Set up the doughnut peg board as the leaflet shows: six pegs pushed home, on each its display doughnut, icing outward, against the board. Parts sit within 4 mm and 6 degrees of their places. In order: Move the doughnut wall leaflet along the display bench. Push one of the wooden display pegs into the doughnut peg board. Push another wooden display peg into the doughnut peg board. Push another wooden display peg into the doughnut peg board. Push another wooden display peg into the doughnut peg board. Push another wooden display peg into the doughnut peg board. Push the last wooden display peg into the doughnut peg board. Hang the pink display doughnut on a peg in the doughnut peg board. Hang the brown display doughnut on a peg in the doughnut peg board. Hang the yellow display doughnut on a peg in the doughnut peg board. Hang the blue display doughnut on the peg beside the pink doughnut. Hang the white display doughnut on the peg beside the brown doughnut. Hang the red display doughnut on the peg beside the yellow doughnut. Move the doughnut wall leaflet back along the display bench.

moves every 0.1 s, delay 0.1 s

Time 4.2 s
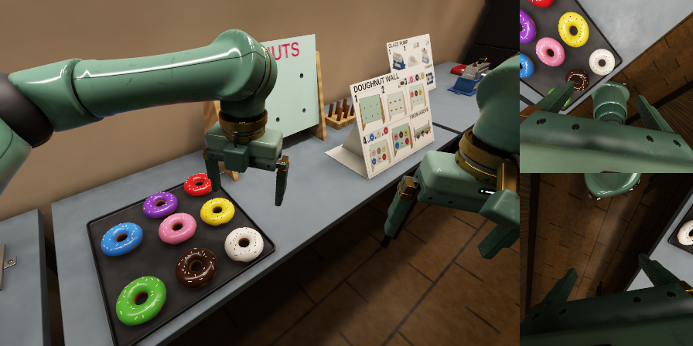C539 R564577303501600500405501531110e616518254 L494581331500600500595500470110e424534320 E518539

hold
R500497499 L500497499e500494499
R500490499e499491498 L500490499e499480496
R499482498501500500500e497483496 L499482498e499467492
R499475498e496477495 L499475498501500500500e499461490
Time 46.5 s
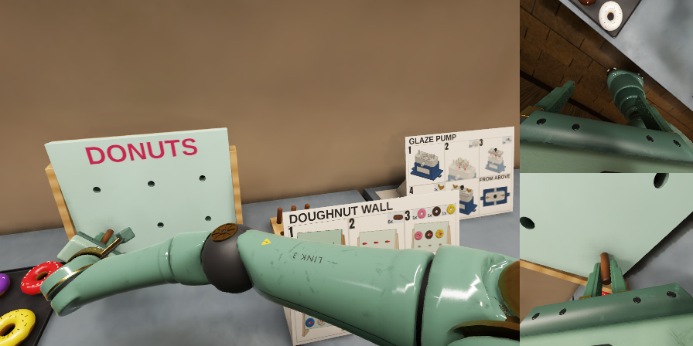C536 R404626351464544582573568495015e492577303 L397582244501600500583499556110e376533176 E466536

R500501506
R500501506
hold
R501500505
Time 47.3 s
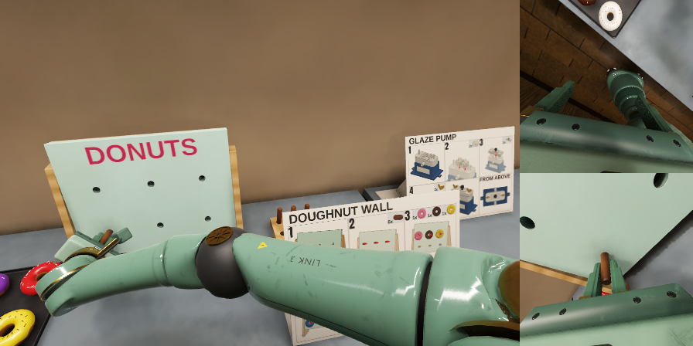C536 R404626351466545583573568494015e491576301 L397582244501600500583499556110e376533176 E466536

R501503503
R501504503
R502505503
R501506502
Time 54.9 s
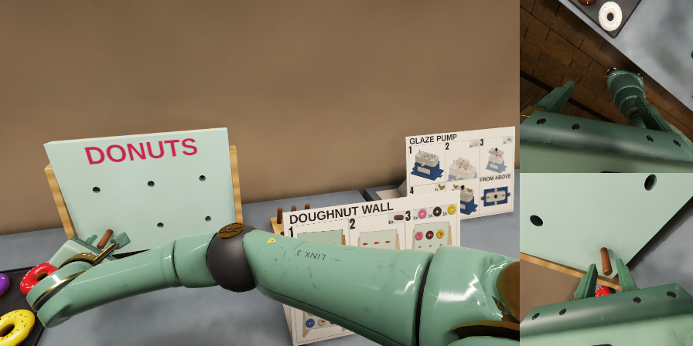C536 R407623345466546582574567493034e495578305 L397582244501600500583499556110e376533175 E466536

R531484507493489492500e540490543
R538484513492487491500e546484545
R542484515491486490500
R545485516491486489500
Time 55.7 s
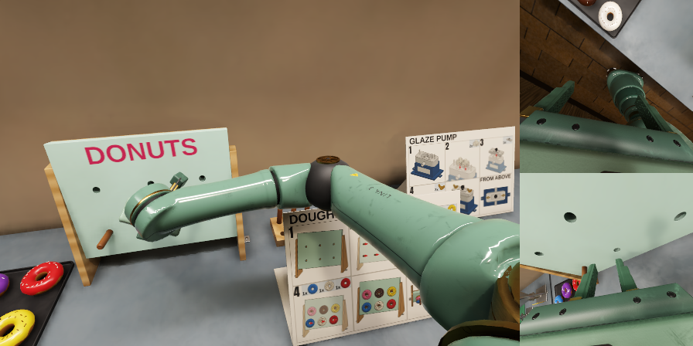C536 R442611353458574552589544509034e539565337 L397582244501600500583499556110e376533175 E466536

R557492509491488489500
R558493510490488488500
R558495511490488488500
R556498512490488488500
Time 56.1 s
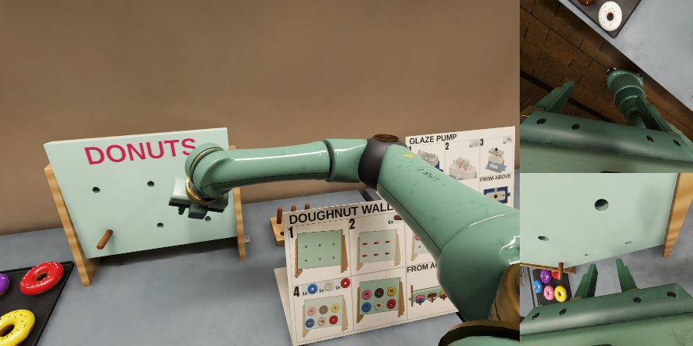C536 R463608357463585537593532519034e556559339 L397582244501600500583499556110e376533175 E466536

R555500513489488487500
R553503516489488487500
R550506517489487488500
R548510518489487488500
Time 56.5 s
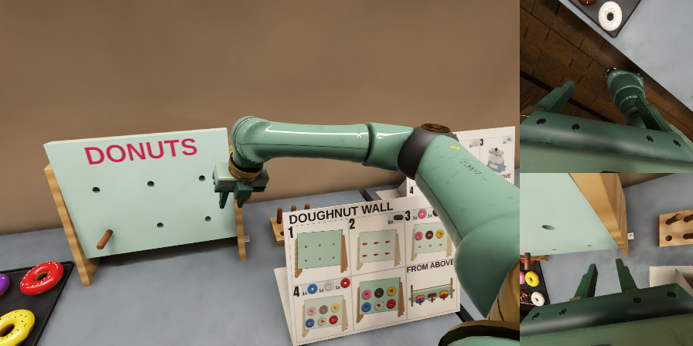C536 R486609362474595518593519531034e571555337 L397582244501600500583499556110e376533175 E466536

R546512518490488487500
R543515519490488487500
R542517520490488488500e494499502
R541520520490488488500
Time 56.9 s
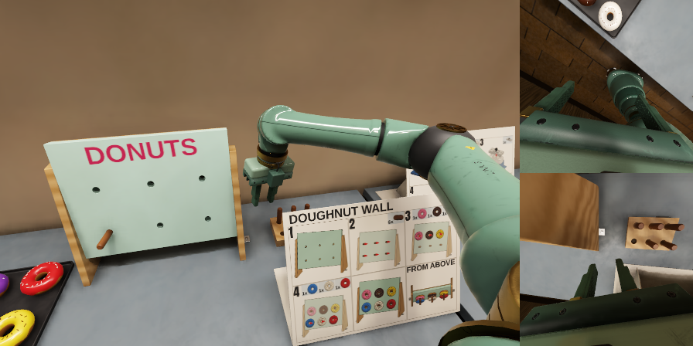C536 R508615371493600496588508548034e574554336 L397582244501600500583499556110e376533175 E466536

R539522519491488488500
R537525517491489488500
R532526515492490489500
R523524509495493492500
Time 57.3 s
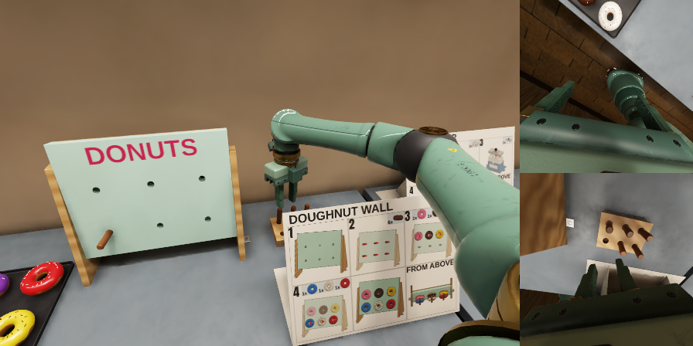C536 R524624379511598482579502561034e567558338 L397582244501600500583500556110e376533175 E466536

R514519504498496496500
R507511501500498498500
R502504500
R500501499
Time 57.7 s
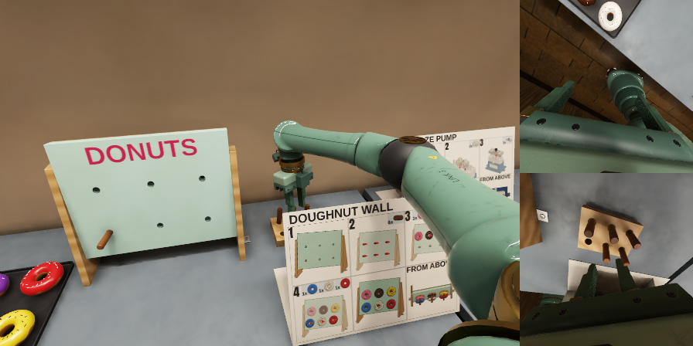C536 R530631381518596479576500565034e565561337 L397582244501600500583500556110e376533175 E466536

hold
R501500500
hold
hold
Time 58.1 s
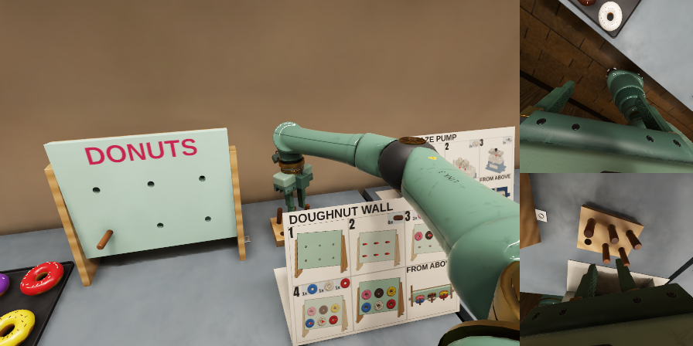C536 R530631380518596479576500565034e565561337 L397582244501600500583500556110e376533175 E466536

hold
R502512497
R505524494
R506528493
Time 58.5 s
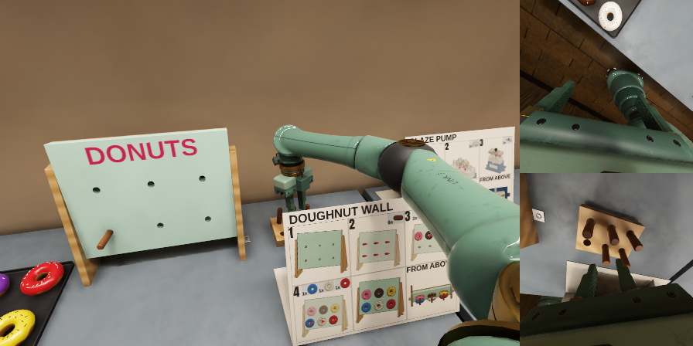C536 R531636379518596479576500566034e565563337 L397582244501600500583499556110e376533176 E466536

R505524494500500500500
R504521495
R503519496
R502511497
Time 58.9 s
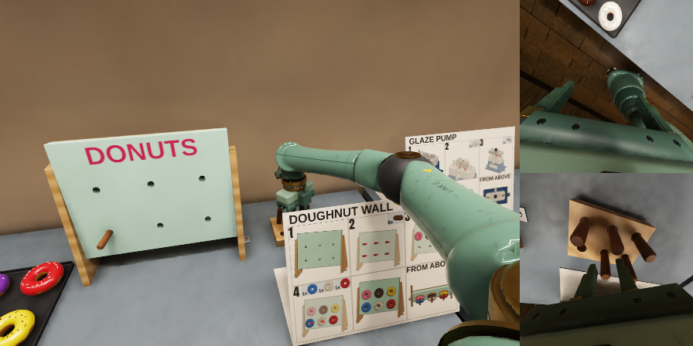C536 R533645377518596479575500566034e565567336 L397582244501600500583499556110e376533175 E466536

hold
hold
R500499500500500500466
hold
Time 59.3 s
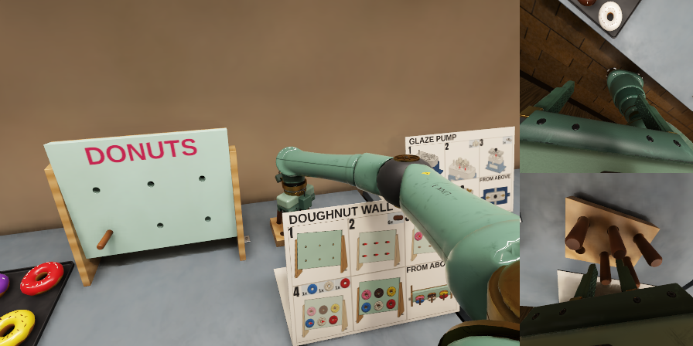C536 R533647377518596479575500566033e565568335 L397582244501600500583500556110e376533175 E466536

hold
hold
R500498500
R500489500
R500479499
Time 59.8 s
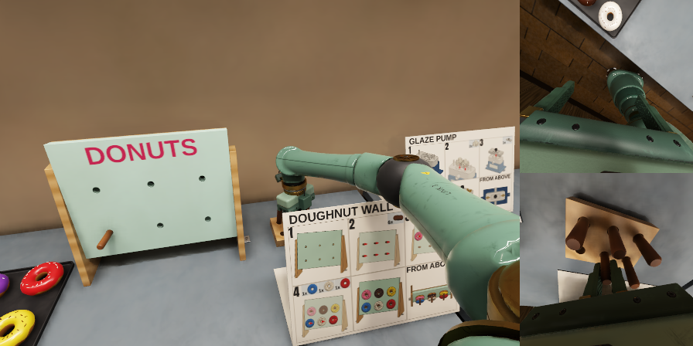C536 R533646377518596479575500566015e565568335 L397582244501600500583500556110e376533175 E466536

R499474498e510483502
R496472496500501501500
R486467491502505504500
R474464484505508506500
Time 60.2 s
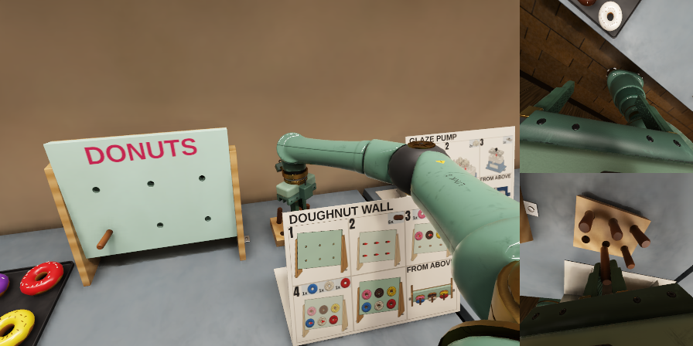C536 R531635376517597480576500565015e569562336 L397582244501600500583500556110e376533175 E466536

R465466478506510508500
R461469476507511509500
R457472476507511510500
R455474477508512510500
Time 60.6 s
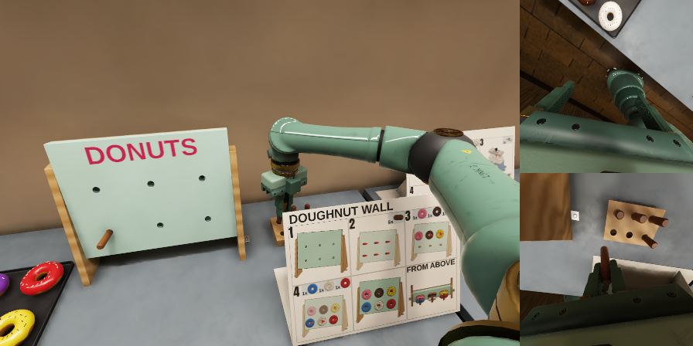C536 R514620366501600491586504551015e576555336 L397582244501600500583500556110e376533175 E466536

R453476478508512510500
R452478478509512511500
R451480480509513511500
R451482482509512511500
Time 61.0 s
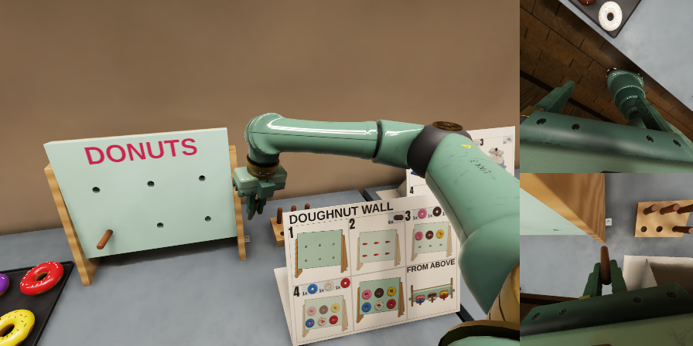C536 R496612358487599504592510538015e574554336 L397582244501600500583500556110e376533175 E466536

R451483484510512511500e475495506
R450484485510512511500
R451487487510512511500
R450488489510512511500
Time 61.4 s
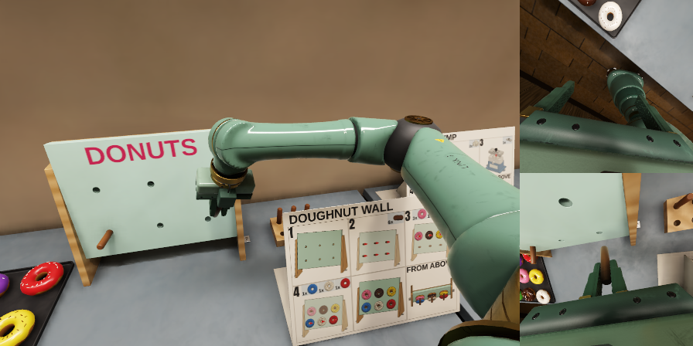C536 R475605352474594522595521523015e563552339 L397582244501600500583500556110e376533176 E466536

R450489490510512511500
R451489491510512511500
R451490491511512511500
R451491493511512511500
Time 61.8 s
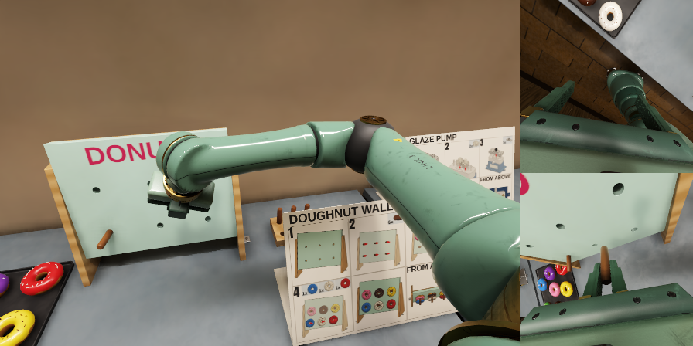C536 R453600348465584541594534510015e546552340 L397582244501600500583500556110e376533175 E466536

R452492494511512510500
R452493495511512511500
R453494496511511511500
R454495497511511511500
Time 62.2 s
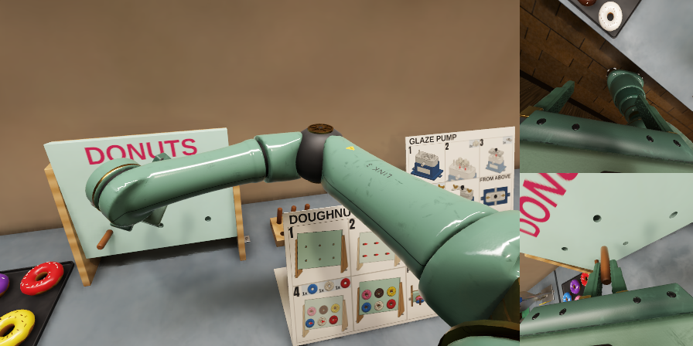C536 R430596345461569562587549500015e520555333 L397582244501600500583500556110e376533176 E466536

R455496498511511511500
R456497499511511511500
R459498503510510510500
R464500507509509509500
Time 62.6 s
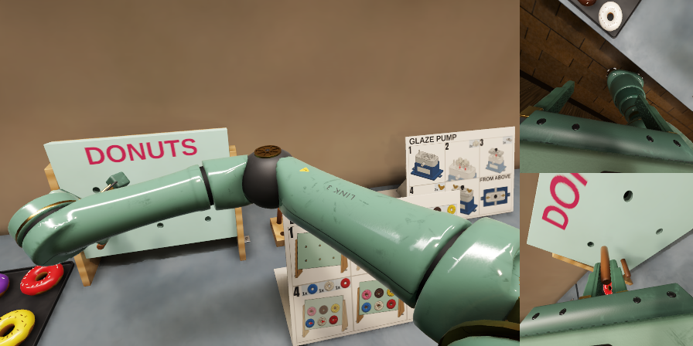C536 R413595344462554575579561496015e505557324 L397582244501600500583500556110e376533176 E466536

R475501510507506507500
R485502511504503504500
R494502509
R500502505501501500500
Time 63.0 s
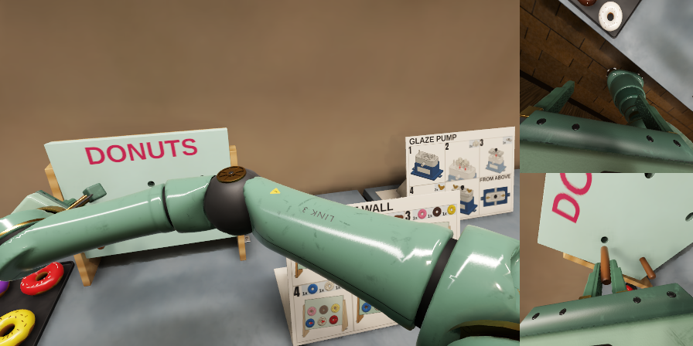C536 R402595348464544582573568495015e494559313 L397582244501600500583500556110e376533176 E466536

R502501503
hold
hold
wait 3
R501499500
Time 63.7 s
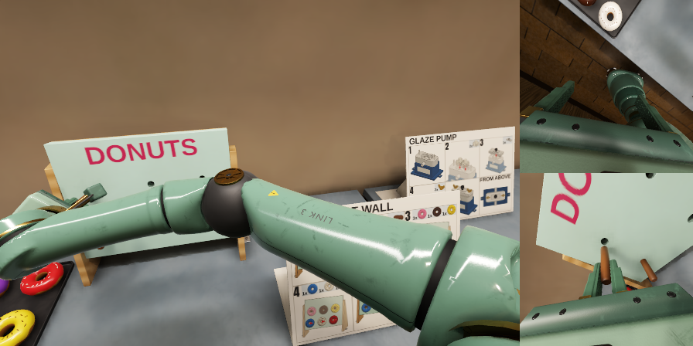C536 R402595349464544583573568495015e493560312 L397582244501600500583499556110e376533175 E466536

hold
R501499500
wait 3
R503499501
R505498502501500500500
R506498502
